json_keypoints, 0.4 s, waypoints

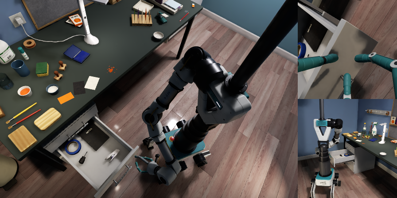R 403 10 443, 35 -63 -69, -34 60 -72, 37, tips 0 -27 199, 20 11 200, -22 13 199. Base. Camera 555 230 1719, -27 -44 -85, -92 37 11
{"arm": {"points": [360.6, 85.6, 526.4, 412.6, -7.4, 464.1, 393.1, 27.2, 422.7], "thumb": [0.0, -26.7, 199.2], "index": [19.8, 11.4, 199.7], "middle": [-22.5, 12.6, 199.4]}, "base": [0.0, 0.0, 0.000]}

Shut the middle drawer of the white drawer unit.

{"arm": {"points": [377.2, 35.4, 500.1, 427.6, -49.4, 428.4, 412.3, -22.1, 398.4], "thumb": [0.0, -20.1, 199.2], "index": [11.7, 6.6, 199.7], "middle": [-16.0, 9.6, 199.4]}, "base": [0.3, 0.3, 0.001]}
